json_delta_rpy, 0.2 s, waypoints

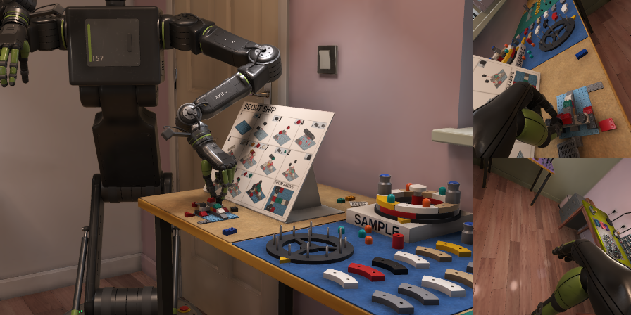R 493 -165 352, 0 0 -100, 100 0 0, 96, tips 15 -12 123, 21 106 124, 4 106 125, -13 107 122, -28 104 102. L 449 318 48, -1 3 -100, -64 -77 -2, 3, tips 16 -34 124, 16 -60 125, 7 -44 65, -10 -42 57, -21 -41 52. Base. Camera 1983 328 416, -98 2 -17, 3 100 -1

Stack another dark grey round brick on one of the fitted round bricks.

{"right": {"position": {"x": -0.1, "y": 0.0, "z": 0.1}}, "left": {"position": {"x": 0.0, "y": 0.1, "z": -1.3}, "grip": 0.00, "thumb": {"thumb_x": 1.0, "thumb_y": -5.1, "thumb_z": -1.6}, "index": {"index_x": 0.6, "index_y": 5.6, "index_z": -1.5}, "middle": {"middle_x": -0.9, "middle_y": -0.4, "middle_z": -0.3}, "ring": {"ring_x": -0.2, "ring_y": -0.1, "ring_z": 0.0}, "little": {"little_x": 0.5, "little_y": 0.0, "little_z": 0.0}}}
